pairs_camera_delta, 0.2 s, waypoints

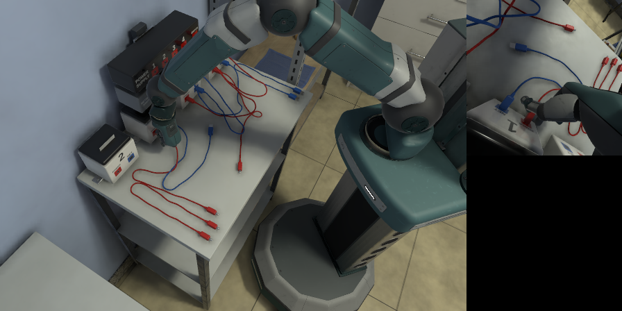R -225 -58 989, -60 7 79, 51 80 32, 0, tips 64 48 112, 20 35 115, 5 40 64. Base. Camera 841, 5 -56 -82

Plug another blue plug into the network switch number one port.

position x=+30 y=+5 z=-21 rotation rx=-0.8 ry=+3.3 rz=+0.1 thumb thumb_x=-9 thumb_y=+4 thumb_z=+2 index index_x=+0 index_y=+9 index_z=+4 middle middle_x=+0 middle_y=+0 middle_z=+0 | base forward=+0 left=+0 turn_left=+0.0
